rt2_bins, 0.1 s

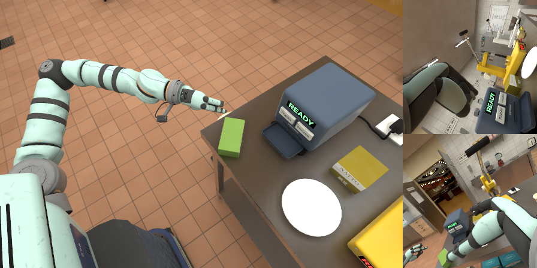R 382 -260 323, 39 90 -20, 92 -40 0, 81, tips 13 -10 103, 18 89 104, 3 90 105. L 588 130 177, 70 -46 -54, -7 71 -70, 0, tips 18 -37 68, 14 -40 105, 5 -37 63. Camera 389 -148 647, 21 46 -86, 83 -54 -8

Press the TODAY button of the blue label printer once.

0 128 128 128 128 128 128 0 128 128 128 128 128 128 128 128 128 139 120 121 148 115 122 255 128 128 128 128 128 128 128 128 128
